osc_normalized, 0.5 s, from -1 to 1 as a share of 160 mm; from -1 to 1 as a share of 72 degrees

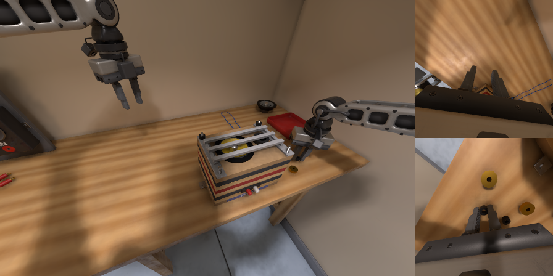R 487 -353 902, 0 0 -100, 28 96 0, 18. L 521 229 1115, 0 0 -100, 83 -56 0, 34. Base. Head 0 40. Camera 125 0 1303, 76 0 -64, 0 -100 0

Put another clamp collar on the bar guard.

[-0.171, 0.242, 0.575, 0.000, -0.001, 0.119, 0.99, 0.000, 0.000, 0.000, 0.000, 0.000, 0.000, 0.38, 0.000, 0.000, 0.000, 0.000, 0.000]
